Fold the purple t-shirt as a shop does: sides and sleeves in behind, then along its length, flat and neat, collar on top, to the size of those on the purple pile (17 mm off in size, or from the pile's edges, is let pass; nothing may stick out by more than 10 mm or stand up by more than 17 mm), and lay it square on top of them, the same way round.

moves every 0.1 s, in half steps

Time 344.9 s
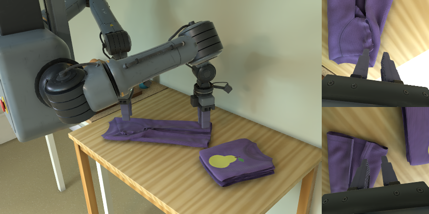C528 R529673534500600500526500404027e519572468 L458668546500600500489500401028e427559600

R497486496500480502500 L521486529500486500500
R497488496500482502500 L523488530500486500500
R497488496500484500500 L522490531500488500500
R497488496500484500500 L522492531500488500500
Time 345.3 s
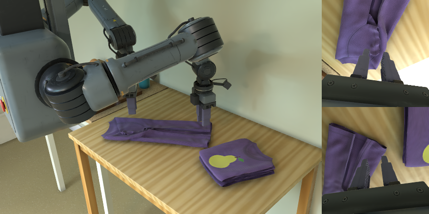C528 R528670533500600500540500408027e519569466 L463665552500600500499500400028e424558603

R499490496500484500500 L521492529500488500500e490494504
R500494498500486500500 L519494527502490500500e494492501
L513496516502494500500
hold
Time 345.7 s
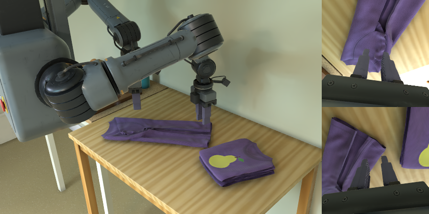C528 R528669533500600500548500412027e519567466 L467664558500600500507500400028e422557603

L500500500
R500498500
hold
hold
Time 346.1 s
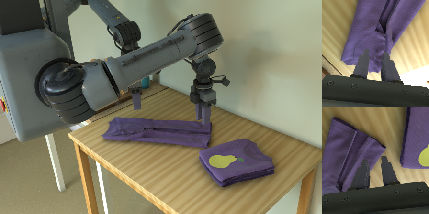C528 R528669533500600500548500412027e519567466 L467664558500600501507501400028e422557603

R500500498500508500500 L511500504500494500500
R500502498500516500500 L519500507500488500500
R500502498500522500500 L524500508500486500500
R498500498500524500503 L526500510500486500503
